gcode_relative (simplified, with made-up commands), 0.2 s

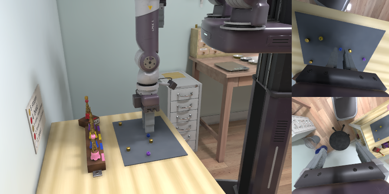R 322 -138 330, 0 0 -100, 0 100 0, 94. L 347 280 43, 0 0 -100, -34 94 0, 21. Base. Camera 285 980 431, 9 -92 -37, -100 -9 -2

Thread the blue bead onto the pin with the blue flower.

T2 G91 G1 X0.1 Y0.2 Z-9.1
